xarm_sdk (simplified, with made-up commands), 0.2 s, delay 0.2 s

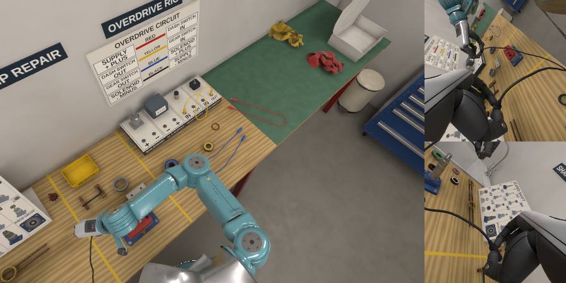R 440 75 224, 22 2 -98, 57 81 14, 2, tips 17 34 106, 18 58 107, 6 45 63. L 403 348 252, 25 6 -97, -20 98 1, 2, tips 18 -34 106, 19 -58 108, 7 -45 63. Base. Camera 112 -65 1141, 30 -37 -88, -68 -73 8
right.set_servo_cartesian([439.9, 75.5, 224.3, 171.7, 9.7, 143.3])
right.set_gripper_position(17)
right.move_thumb(17.3, 34.5, 106.1)
right.move_index(18.4, 57.7, 107.3)
right.move_middle(6.5, 45.0, 63.1)
left.set_servo_cartesian([403.0, 348.1, 252.3, 179.5, 15.1, -168.4])
left.set_gripper_position(18)
left.move_thumb(17.6, -34.3, 106.3)
left.move_index(19.0, -57.7, 107.7)
left.move_middle(6.5, -44.9, 62.9)
base.move(0.0, 0.0, 0.0)

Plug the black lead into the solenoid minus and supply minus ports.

right.set_servo_cartesian([429.1, 38.1, 314.9, 165.0, 5.5, 141.2])
right.set_gripper_position(0)
right.move_thumb(18.2, 41.7, 103.3)
right.move_index(19.4, 51.8, 104.5)
right.move_middle(6.5, 45.0, 62.2)
left.set_servo_cartesian([388.8, 373.5, 302.1, 180.2, 15.7, -158.2])
left.set_gripper_position(0)
left.move_thumb(17.7, -38.2, 104.3)
left.move_index(19.1, -53.6, 105.7)
left.move_middle(6.5, -44.4, 63.3)
